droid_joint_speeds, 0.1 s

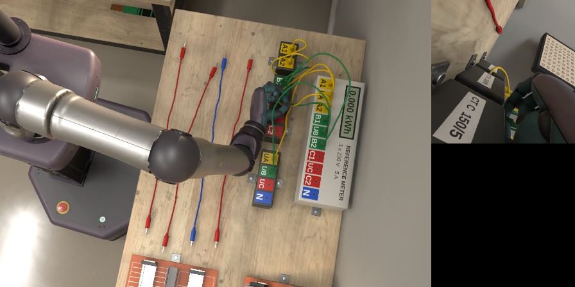R joints 6 79 15 84 -90 -64 -67, 586 262 78, 73 65 -19, -67 75 -2, 0, tips 15 38 106, 18 57 108, 7 45 62, -10 43 56, -22 42 51. Torso joints 795. Base. Camera 540 -175 1435, -7 19 -98, 96 28 -2

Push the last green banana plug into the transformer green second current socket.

[0.00, 0.00, 0.00, 0.01, 0.00, 0.00, -0.01, 1.00, 0.000, 0.000, 0.000, 0.000, 0.000, 0.000, 0.000, 0.000, 0.000, 0.000, 0.000, 0.000, 0.000, 0.000, 0.000, 0.002, 0.000, 0.000, 0.00]
